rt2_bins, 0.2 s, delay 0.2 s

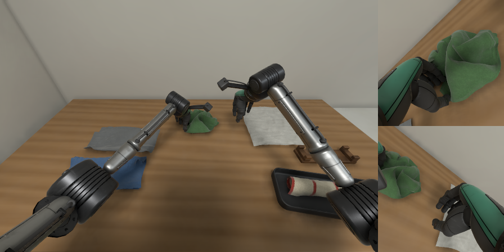R 597 -186 983, 0 -1 -100, 100 -7 0, 22, tips 15 28 124, 21 65 125, 4 65 126, -13 65 122, -28 67 109. L 663 15 875, 1 0 -100, -100 7 -1, 28, tips 15 -25 124, 21 -68 125, 4 -68 125, -13 -68 121, -28 -70 109. Base. Head 0 35. Camera 128 0 1336, 76 0 -65, 0 -100 0

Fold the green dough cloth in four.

0 128 128 128 128 128 128 199 128 128 128 128 128 128 128 128 128 128 128 128 128 128 128 128 128 128 128 128 128 212 128 127 128 128 131 128 128 131 128 128 131 128 128 131 128 128 128 128 128 128
